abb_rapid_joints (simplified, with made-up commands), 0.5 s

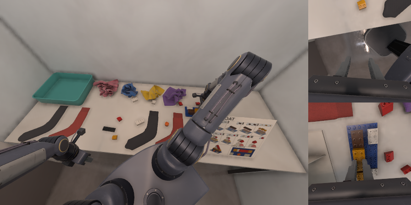R joints 71 31 6 100 -20 32 -102, 222 -585 88, 0 0 -100, 78 -63 0, 13. L joints -29 14 -25 137 -25 35 -27, 293 198 202, 0 0 -100, -80 -60 0, 44. Torso joints 588. Base. Head -33 55. Camera 33 -40 811, 49 -31 -82, -54 -84 0
T_ROB_R: MoveAbsJ [70.9,30.5,5.6,100.4,-20.5,32.0,-102.0], v10, fine, tool0;
T_ROB_R: g_MoveTo 13.1;
T_ROB_L: MoveAbsJ [-28.9,13.9,-24.7,136.6,-25.4,35.1,-26.7], v10, fine, tool0;
T_ROB_L: g_MoveTo 43.9;
Set_torso [587.5];
Set_base [0.0,0.0,0.0];
Set_head [-32.6,54.7];

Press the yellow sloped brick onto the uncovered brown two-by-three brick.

T_ROB_R: MoveAbsJ [61.6,29.1,0.7,106.9,-21.7,27.9,-87.7], v150, fine, tool0;
T_ROB_R: g_MoveTo 43.5;
T_ROB_L: MoveAbsJ [-28.9,13.9,-24.7,136.6,-25.4,35.0,-26.7], v10, fine, tool0;
Set_base [0.0,-0.1,0.0];
Set_head [-32.5,54.7];
